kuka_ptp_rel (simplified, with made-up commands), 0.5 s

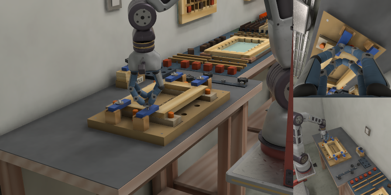R joints -32 7 122 -9 52 7, 670 193 79, 6 -10 -99, 86 51 0, 9, tips 19 -12 146, 18 13 147, -18 5 144, -18 -6 144. Torso joints 324. Base. Camera -60 1215 531, 55 -77 -34, -82 -57 -5

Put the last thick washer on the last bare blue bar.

PTP_REL {A1 0.01, A2 0.89, A3 0.83, A4 -0.21, A5 -1.70, A6 0.33}
GRIP(0.0)
